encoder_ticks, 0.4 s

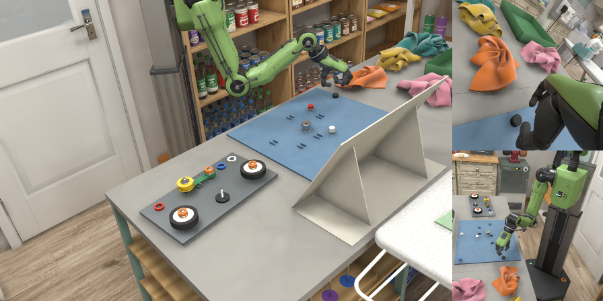R joints 11 2 113 -88 4, 518 -172 50, -1 0 -100, 100 -6 -1, 19, tips 17 23 107, 17 71 108, 7 43 74, -10 40 66. Torso joints 697. Base. Camera 267 -1642 760, -10 84 -54, 99 5 -12
2171,2076,3336,1050,2094,19,17,23,107,17,71,108,7,43,74,-10,40,66,697,0,0,2048

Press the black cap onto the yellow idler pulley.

2137,2068,3275,1152,2087,19,17,23,107,18,70,108,7,43,74,-10,40,65,697,0,0,2048
